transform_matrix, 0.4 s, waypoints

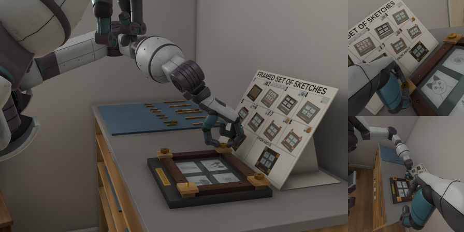R 342 -443 384, 0 0 -100, 71 71 0, 16, tips 24 32 133, 26 84 135, 8 55 93. L 755 -117 43, 2 1 -100, -90 44 -1, 9, tips 24 -36 133, 26 -76 135, 9 -56 79. Base. Camera 167 -1109 427, 38 90 -24, 92 -39 0
right matrix: -0.707 0.707 0.000 0.342 0.707 0.707 0.003 -0.443 0.002 0.002 -1.000 0.384; gripper: 0.016; thumb: 0.024 0.032 0.133; index: 0.026 0.084 0.135; middle: 0.008 0.055 0.093
left matrix: -0.436 -0.900 0.017 0.755 -0.900 0.436 0.012 -0.117 -0.018 -0.010 -1.000 0.043; gripper: 0.009; thumb: 0.024 -0.036 0.133; index: 0.026 -0.076 0.135; middle: 0.009 -0.056 0.079
base: 0.000 0.000 0.000

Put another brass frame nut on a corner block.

right matrix: -0.707 0.707 -0.001 0.342 0.707 0.707 0.002 -0.444 0.002 0.001 -1.000 0.384; middle: 0.009 0.055 0.093
left matrix: -0.836 -0.549 0.015 0.757 -0.549 0.836 -0.011 -0.120 -0.007 -0.018 -1.000 0.042; gripper: 0.000; thumb: 0.025 -0.042 0.131; index: 0.027 -0.068 0.132; middle: 0.009 -0.056 0.080
